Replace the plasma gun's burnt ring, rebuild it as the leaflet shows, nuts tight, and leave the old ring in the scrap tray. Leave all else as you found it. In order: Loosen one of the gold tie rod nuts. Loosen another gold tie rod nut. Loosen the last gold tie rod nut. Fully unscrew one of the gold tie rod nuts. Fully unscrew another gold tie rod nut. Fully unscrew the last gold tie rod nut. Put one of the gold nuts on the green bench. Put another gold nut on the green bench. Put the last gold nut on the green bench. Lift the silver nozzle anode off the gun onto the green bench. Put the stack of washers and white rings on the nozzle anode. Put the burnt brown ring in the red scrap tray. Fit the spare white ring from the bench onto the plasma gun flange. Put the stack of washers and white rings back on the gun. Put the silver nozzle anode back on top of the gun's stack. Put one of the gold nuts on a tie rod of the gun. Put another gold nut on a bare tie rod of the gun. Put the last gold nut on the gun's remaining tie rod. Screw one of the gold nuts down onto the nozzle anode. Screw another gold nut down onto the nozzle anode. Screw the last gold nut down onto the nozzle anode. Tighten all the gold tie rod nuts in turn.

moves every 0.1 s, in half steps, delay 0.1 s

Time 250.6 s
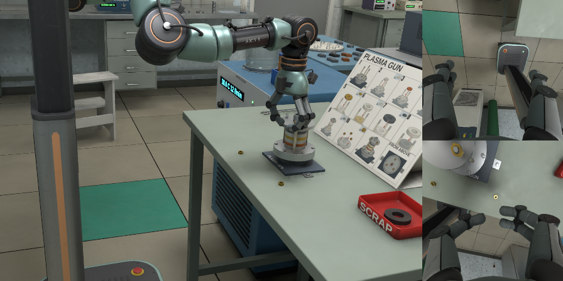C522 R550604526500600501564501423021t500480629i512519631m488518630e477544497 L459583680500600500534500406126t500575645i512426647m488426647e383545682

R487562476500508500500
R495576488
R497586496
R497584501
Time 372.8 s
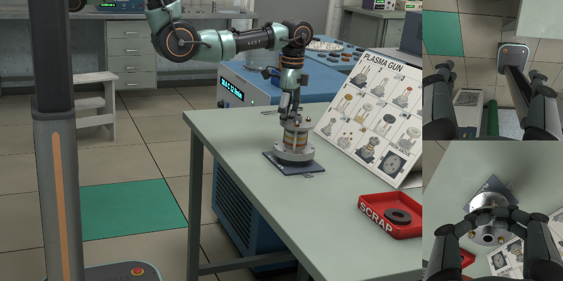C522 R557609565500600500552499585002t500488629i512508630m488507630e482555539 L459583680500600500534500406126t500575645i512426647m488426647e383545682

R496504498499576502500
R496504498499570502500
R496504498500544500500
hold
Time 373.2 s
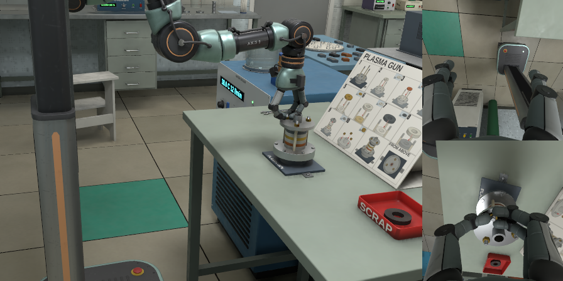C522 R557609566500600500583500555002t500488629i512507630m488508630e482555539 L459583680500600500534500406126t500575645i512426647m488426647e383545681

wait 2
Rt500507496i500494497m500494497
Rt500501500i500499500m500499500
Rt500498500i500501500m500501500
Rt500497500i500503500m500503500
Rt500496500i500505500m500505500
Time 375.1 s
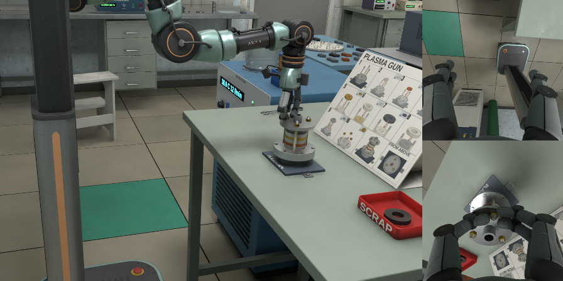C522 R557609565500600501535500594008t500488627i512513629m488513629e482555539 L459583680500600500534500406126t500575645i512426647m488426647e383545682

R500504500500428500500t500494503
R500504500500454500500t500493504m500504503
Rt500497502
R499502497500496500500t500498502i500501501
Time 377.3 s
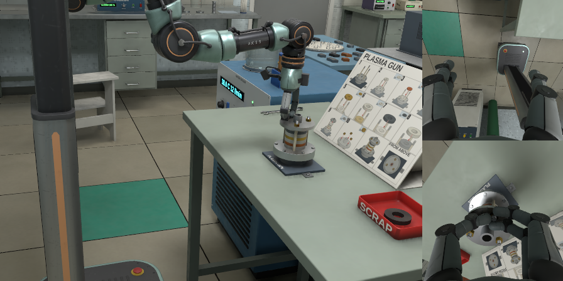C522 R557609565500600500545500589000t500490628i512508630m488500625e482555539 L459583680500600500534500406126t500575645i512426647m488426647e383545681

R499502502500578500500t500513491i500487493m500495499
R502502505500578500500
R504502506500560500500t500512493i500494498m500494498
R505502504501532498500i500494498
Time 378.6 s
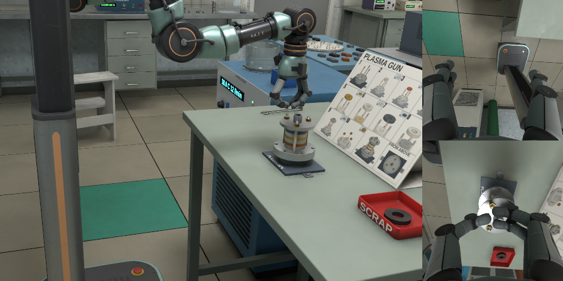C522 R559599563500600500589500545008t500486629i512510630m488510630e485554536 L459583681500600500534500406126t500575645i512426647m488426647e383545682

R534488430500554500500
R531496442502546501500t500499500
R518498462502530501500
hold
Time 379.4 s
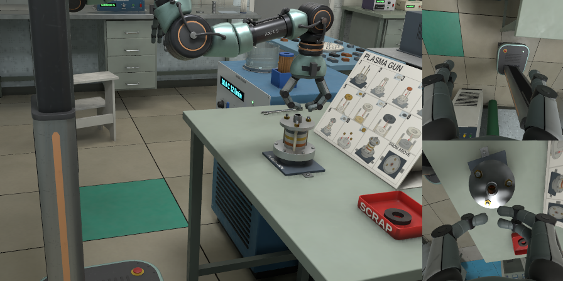C522 R565598551500600500599500513014t500484629i512515631m488515630e490550526 L459583680500600500534500406126t500575645i512426647m488426647e382545682

hold
hold
hold
R498498499
hold
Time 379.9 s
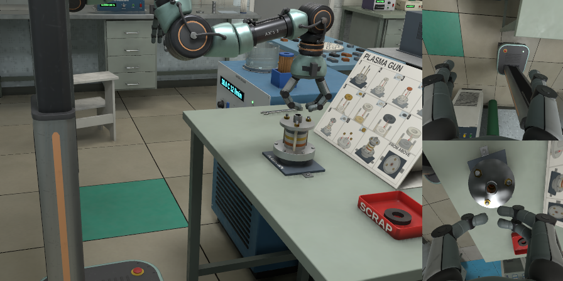C522 R565598551500600500599500513014t500484629i512515631m488515630e490550526 L459583680500600500534500406126t500575645i512426647m488426647e382545682

hold
hold
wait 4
R490506502500518500500
R483516503500534500500
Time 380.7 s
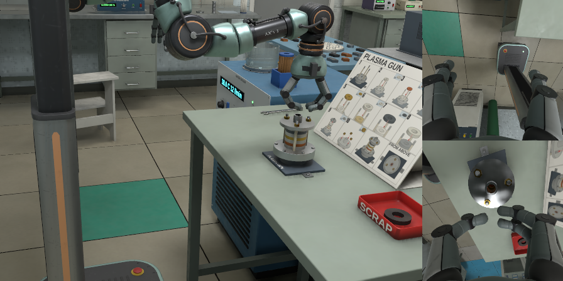C522 R565598551500600500599500513014t500484629i512515631m488515630e490550526 L459583680500600500534500406126t500575645i512426647m488426647e382545682

R482528505500538500500
R484536506500534500500
R489536504500520500500
R494536499
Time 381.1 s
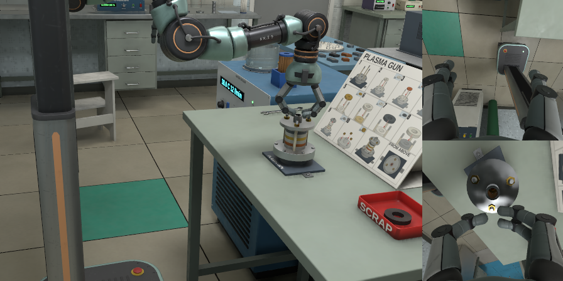C522 R562604552500600500599500485014t500484629i512515631m488515630e487552527 L459583680500600500534500406126t500575645i512426647m488426647e382545682

R498526499
R498518499
hold
hold
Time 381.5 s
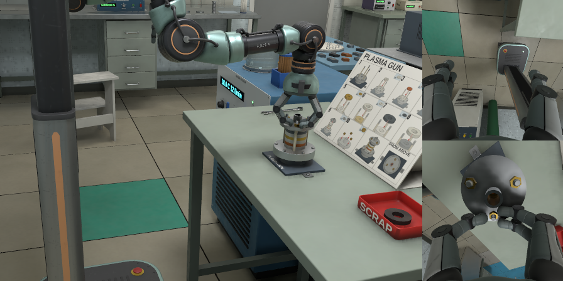C522 R562609552500600500599500484014t500484629i512515630m488515630e486552528 L459583680500600500534500406126t500575645i512426647m488426647e382545682

hold
Rt500504501i500497501m500496501
Rt500505501i500496501
Rt500505500m500495500
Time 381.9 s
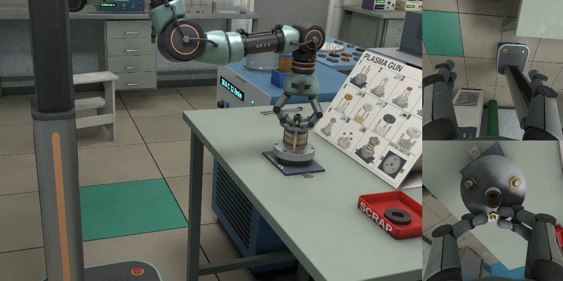C522 R562609552500600500599500484009t500487630i512513630m488513631e486552528 L459583680500600500534500406126t500575645i512426647m488426647e383545681

Rt500499500i500495500m500495500
Ri500495500m500495500
R498504499i500495500m500495500
Ri500501500m500498500
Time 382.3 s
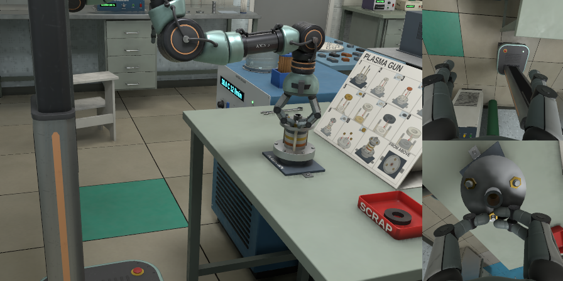C522 R562609552500600500599500484005t500486629i512508630m488507630e486552528 L459583680500600500534500406126t500575645i512426647m488426647e383545681

Rt500506497i500498498m500498498
Rt500512494i500494496m500495496
Rt500515491i500489494m500490494
R496502498500504500500t500513492m500490494
R496502498502530501500t500513492i500488494m500489494
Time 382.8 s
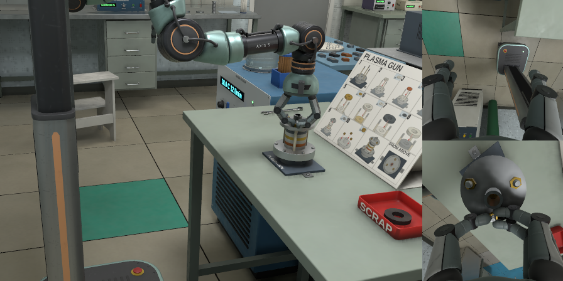C522 R562610552500600500599500483001t500489628i512509630m488505629e486552528 L459583680500600500534500406126t500575645i512426647m488426647e383545682

R498502499502556501500t500514492
R498502499500566500500t500514491
R498502499499570502500
R502502496497572501500t500514491i500489494m500495498
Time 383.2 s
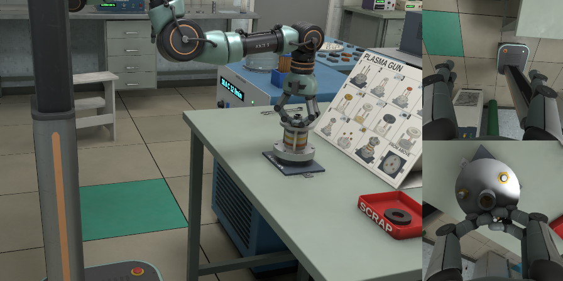C522 R561609553500600501585501447000t500491628i512502627m488500626e486553528 L459583680500600500534500406126t500575645i512426647m488426647e383545681

R505502494498566499500
R505502494500542500500i500494498m500494498
hold
Rt500512493m500493498
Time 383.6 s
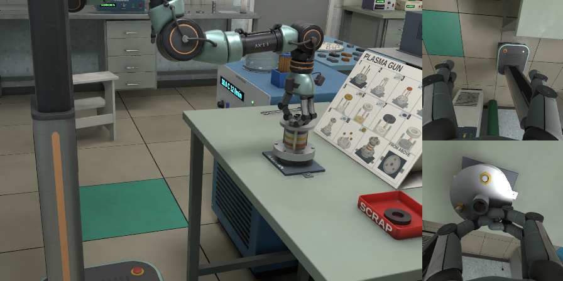C522 R561609553500600500559501419000t500493627i512500627m488499626e486553529 L459583681500600500534500406126t500575645i512426647m488426647e383545682

Ri500494497
R504500491
R504486491t500508495i500499499m500500499
R504468491t500498499i500509502m500509502
R506458492501490498500t500491501i500512502m500515503
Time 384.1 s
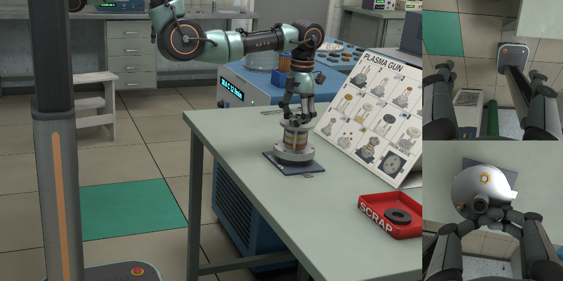C522 R561608553499600500559500419000t500494628i512500627m488499627e486553529 L459583681500600500534500406126t500575645i512426647m488426647e383545681

R502462496500474500500i500513503m500515504
R503476504500444500500t500492502i500510502m500511502
R506488510500414500500m500505501
R509496513500398500500
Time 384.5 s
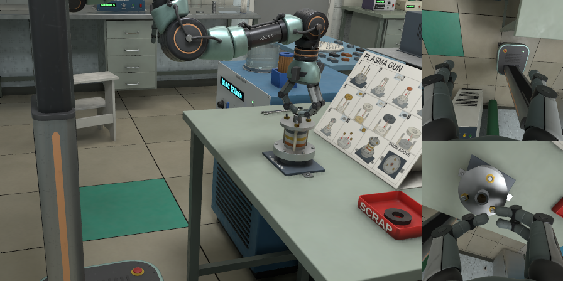C522 R563601553500600500586500449013t500484629i512514630m488515631e488552528 L459583680500600500534500406126t500575645i512426647m488426647e383545682

R511498514500394500500
R512500512500392500500
R511498510500394500500
R509498509501390498500
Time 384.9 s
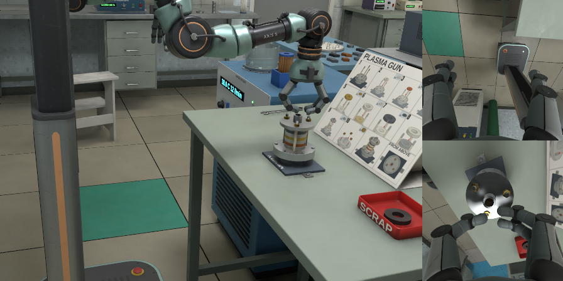C522 R566601556500600500599500516015t500483630i512515630m488515631e490551531 L459583680500600500534500406126t500575645i512426647m488426647e383545682

R508498511501394498500
R509498513500392500500
R511498514500392500500
R512498512500392500500
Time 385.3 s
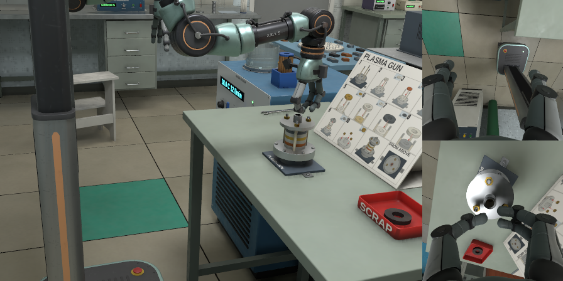C522 R568601559500600500557500582015t500483630i512515630m488515631e492550534 L459583680500600500534500406126t500575645i512426647m488426647e382545682

R513498511500392500500
R511498510500392500500
R508500511501396498500
R507506508501416498500
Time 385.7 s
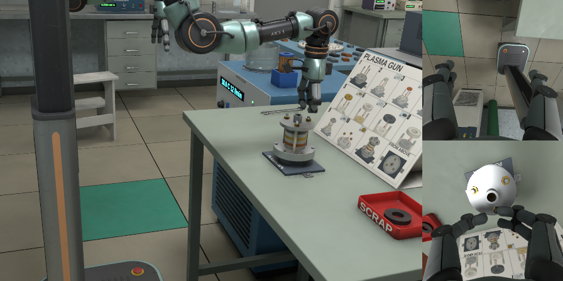C522 R571601561500600500480500598015t500483630i512515630m488515631e495549537 L459583680500600500534500406126t500575645i512426647m488426647e382545682

R505514504500442500500
R501526503500470500500
R497536501500490500500
R498532499
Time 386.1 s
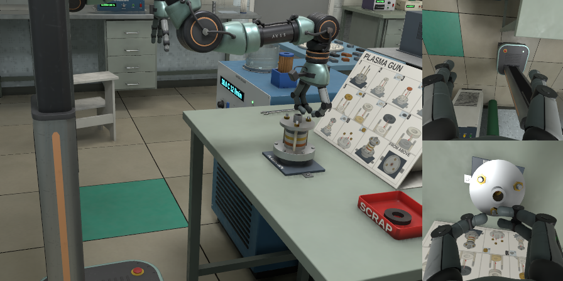C522 R572607562500600500446500584015t500483630i512515630m488515631e496548539 L459583680500600500534500406126t500575645i512426647m488426647e382545682

R498520499
R498508499
hold
hold
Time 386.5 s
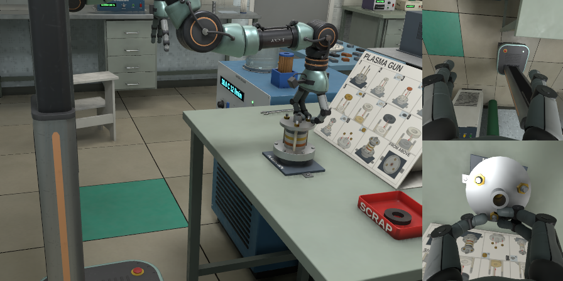C522 R572609562500600500446500584014t500484629i512515630m488515630e496548540 L459583680500600500534500406126t500575645i512426647m488426647e382545682

Ri500501501m500501501
Rt500505501i500497501m500497501
Ri500496501m500496501
Ri500495500
Rt500504500i500495500m500495500
Rt500498500i500495500m500495500
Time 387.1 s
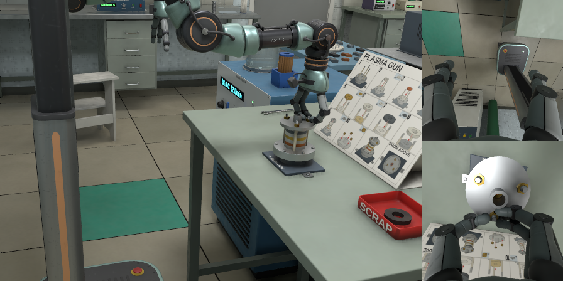C522 R572609563500600500446500584006t500488629i512511630m488511630e496548540 L459583680500600500534500406126t500575645i512426647m488426647e383545681

Rt500498500i500495500m500495500
Ri500495500m500501500
Ri500499500m500501500
Rt500506497i500497498m500497498
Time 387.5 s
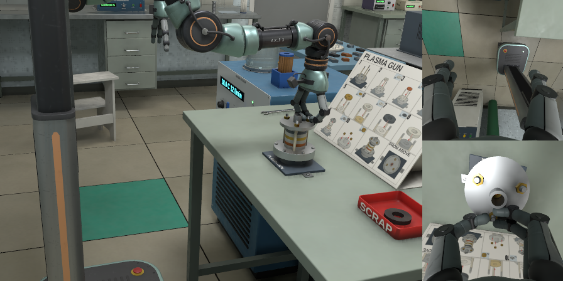C522 R572609563500600500446500584004t500486629i512508631m488508630e496548540 L459583681500600500534500406126t500575645i512426647m488426647e383545681

Rt500511493i500492495m500491495
R498502495500504500500t500515491i500489493m500488493
R498502495500528500500t500513492m500489494
R498502495500556500500m500488494
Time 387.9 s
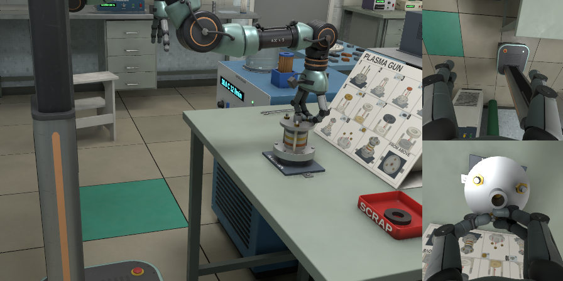C522 R572609563500600500447499585002t500488628i512508630m488508630e496548540 L459583680500600500534500406126t500575645i512426647m488426647e383545682

R497502496500570500500i500488493
R497502496500572500500m500488493
R497502496500572500500t500513491
R497502496500568500500
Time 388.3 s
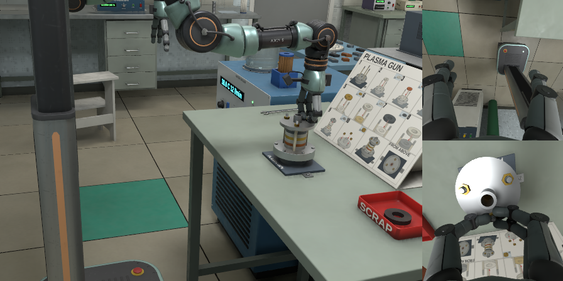C522 R572609563500600501496499600002t500489629i512508630m488508630e496549539 L459583680500600500534500406126t500575645i512426647m488426647e382545682

R497502496499542502500
hold
R497502496500504500500
hold
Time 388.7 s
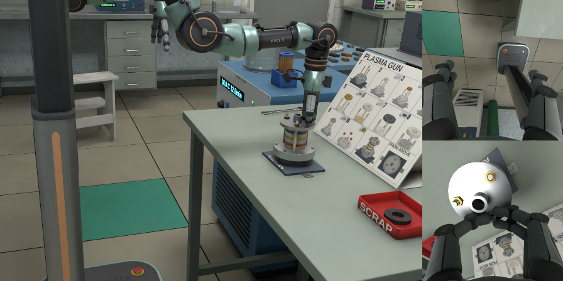C522 R572609563500600501520499598002t500489629i512508630m488508630e496549539 L459583680500600500534500406126t500575645i512426647m488426647e382545682

hold
Rt500510494i500491495m500491495
Rt500504498i500497498m500497498
Rt500499500i500501500m500501500
Rt500498500i500502500m500502500
Rt500496500i500504500m500504500
Rt500495500i500505500m500505500
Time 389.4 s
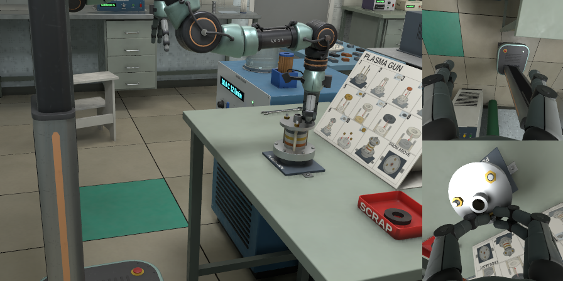C522 R572610563500600501521499598005t500487628i512509630m488509630e495549539 L459583680500600500534500406126t500575645i512426647m488426647e382545682

Rt500495501i500507501m500507501
Rt500495501i500507501m500507501
Ri500506502m500506502
Rt500497502i500505502
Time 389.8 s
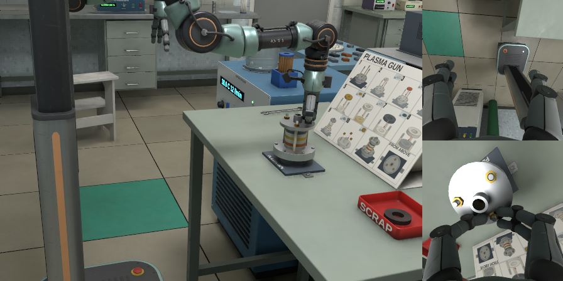C522 R572609562500600501521499598017t500482629i512515630m488516630e495549539 L459583680500600500534500406126t500575645i512426647m488426647e382545682

R498500499
R498486499
R496470498500502500500t500502500i500501500m500501500
R499460497500506500500t500505498i500497498m500497498
R498460499500518500500t500508496i500494497m500494497
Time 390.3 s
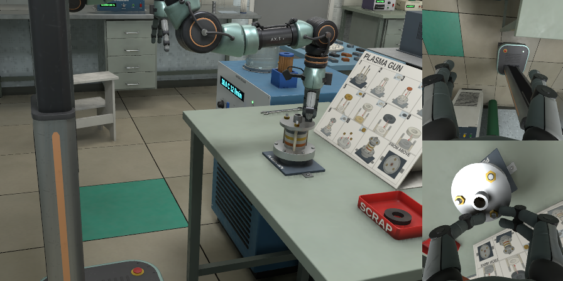C522 R572606562500600501522499598019t500482630i512518631m488517631e495549539 L459583680500600500534500406126t500575645i512426647m488426647e382545682

R498472499500546500500t500501500i500499500m500499500
R496490498500576500500t500502499i500498499m500498499
R498498499500592500500t500497502i500501501m500501501
R498498499499596502500m500501501
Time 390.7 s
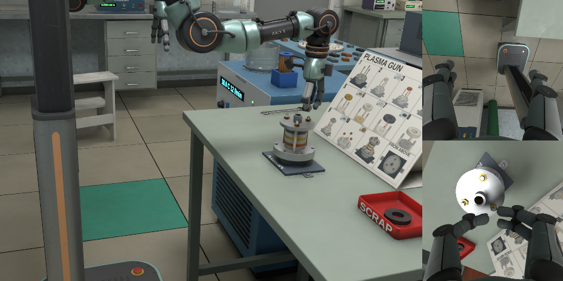C522 R571601562500600501559499581012t500486628i512515629m488514629e496549538 L459583680500600500534500406126t500575645i512426647m488426647e382545682

R497498501500600500500i500501501
R497498501500602500500
R497498501500600500500
R497498501500598500500
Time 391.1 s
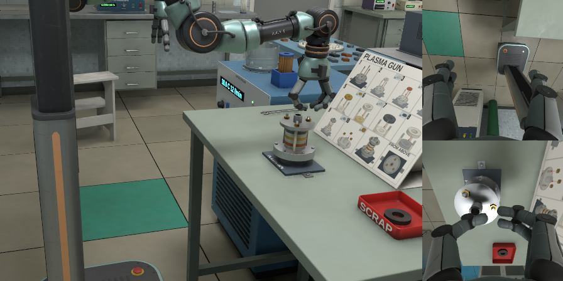C522 R571601563500600500596500528014t500484629i512515630m488515630e496549539 L459583680500600500534500406126t500575645i512426647m488426647e382545682

R497498501500596500500
R498500499500592500500
R498510499500570500500
R498520499500542500500
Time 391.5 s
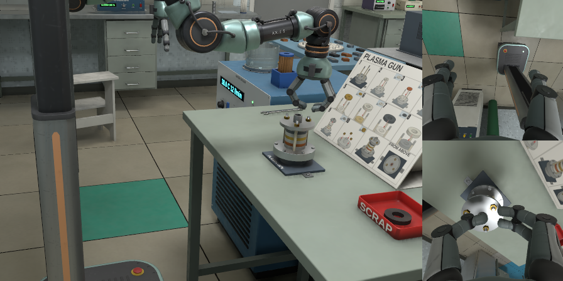C522 R571602563500600500588500452015t500484629i512515630m488515630e496549539 L459583680500600500534500406126t500575645i512426647m488426647e382545682

R497530501500518500500
R498532499
R498526499
R498516499
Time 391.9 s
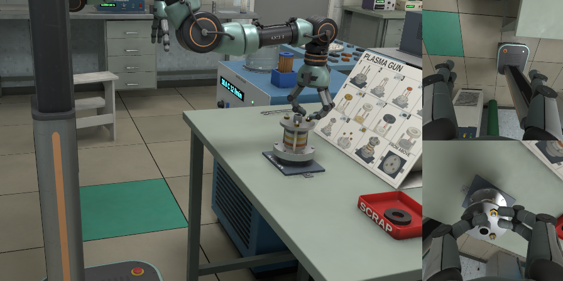C522 R571607563499600500581501441015t500484629i512515630m488515630e495549540 L459583680500600500534500406126t500575645i512426647m488426647e382545682

R498508499
hold
hold
hold
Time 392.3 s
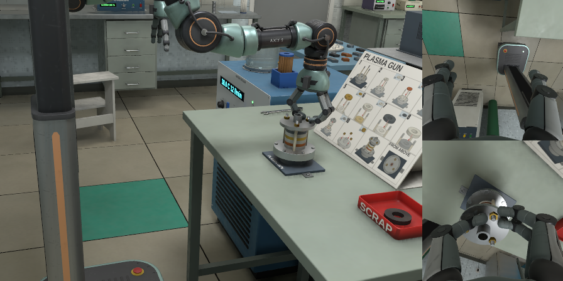C522 R571609563500600500581500441015t500484629i512515630m488515630e496549540 L459583680500600500534500406126t500575645i512426647m488426647e382545682

Rt500504501i500496501m500496501
Rt500505501
Ri500496500m500496500
Rt500501500i500495500m500495500
Rt500498500i500495500m500495500
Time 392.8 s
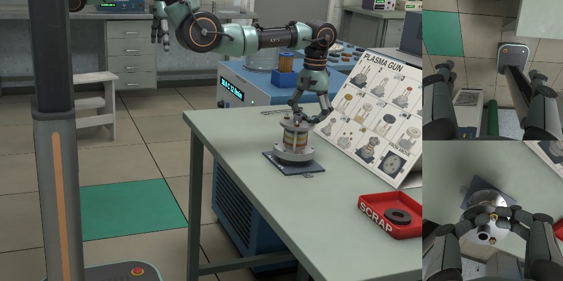C522 R571609563500600500581500441006t500488629i512511630m488511630e495549540 L459583680500600500534500406126t500575645i512426647m488426647e383545682

hold
Ri500495500m500495500
Rt500502499i500499499m500499499
Rt500508496i500495497m500495497
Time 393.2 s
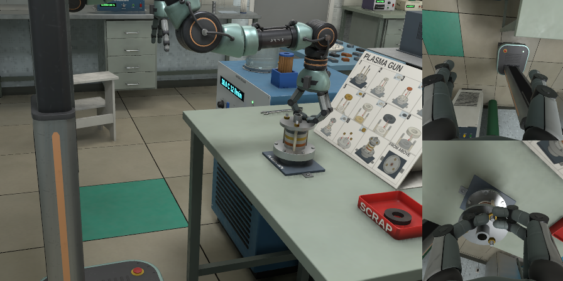C522 R572609563500600500581500441004t500486629i512507630m488507630e496549540 L459583680500600500534500406126t500575645i512426647m488426647e383545682

Rt500514492i500492494m500492494
R496502500500506500500t500514492i500490494m500490494
R496502500500534500500t500514492i500489494m500489494
R496502498500564500500i500488493
R498502499500580500500t500514491
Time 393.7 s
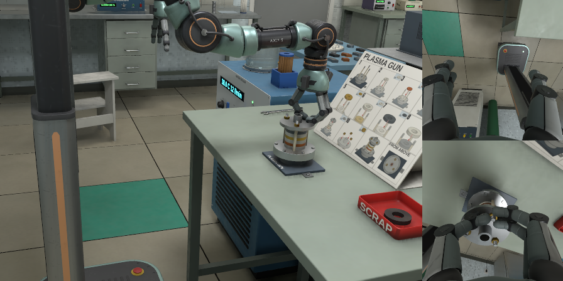C522 R572609563500600500564500424002t500488629i512507630m488508630e495549540 L459583680500600500534500406126t500575645i512426647m488426647e382545682

R498502499500582500500i500489493m500488493
R498502499502582501500
R498502499502578501500
R498502499500550500500
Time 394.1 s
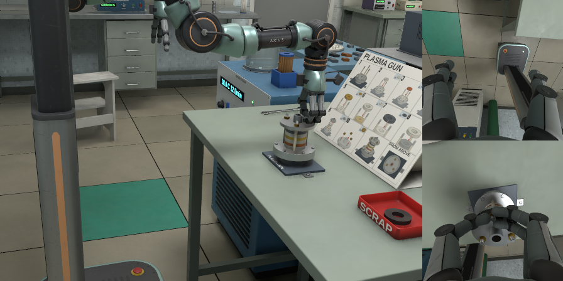C522 R572609563500600501511501401002t500488629i512507630m488508630e496549540 L459583680500600500534500406126t500575645i512426647m488426647e382545682

hold
hold
hold
Rt500507496i500494497m500493497
Rt500500501i500499500m500499500
